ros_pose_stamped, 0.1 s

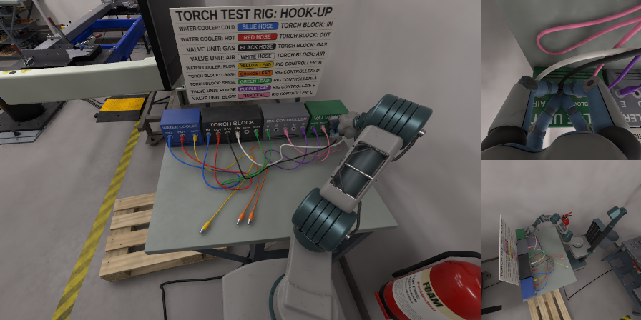R 696 -354 86, 69 4 -72, 47 73 49, 11, tips 0 -20 156, 19 0 155, 0 10 151, -10 0 151. Base. Head -6 49. Camera 18 155 686, 66 -7 -75, -10 -100 0
pose: {position: {x: 0.6956, y: -0.3539, z: 0.0855}, orientation: {x: 0.333, y: 0.866, z: 0.153, w: 0.340}}
gripper: {position: 0.0113}
thumb: {thumb_x: 0.0000, thumb_y: -0.0202, thumb_z: 0.1556}
index: {index_x: 0.0188, index_y: 0.0000, index_z: 0.1551}
middle: {middle_x: 0.0000, middle_y: 0.0101, middle_z: 0.1511}
ring: {ring_x: -0.0098, ring_y: 0.0000, ring_z: 0.1508}
base: {forward: 0.0000, left: 0.0000, turn_left: 0.000}
head: {pan: -0.100, tilt: 0.849}

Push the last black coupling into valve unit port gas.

pose: {position: {x: 0.6993, y: -0.3542, z: 0.0864}, orientation: {x: 0.332, y: 0.866, z: 0.153, w: 0.341}}
gripper: {position: 0.0000}
thumb: {thumb_x: -0.0010, thumb_y: -0.0062, thumb_z: 0.1486}
index: {index_x: -0.0022, index_y: -0.0030, index_z: 0.1426}
middle: {middle_x: 0.0000, middle_y: -0.0009, middle_z: 0.1446}
ring: {ring_x: 0.0012, ring_y: 0.0000, ring_z: 0.1443}
head: {pan: -0.101, tilt: 0.849}
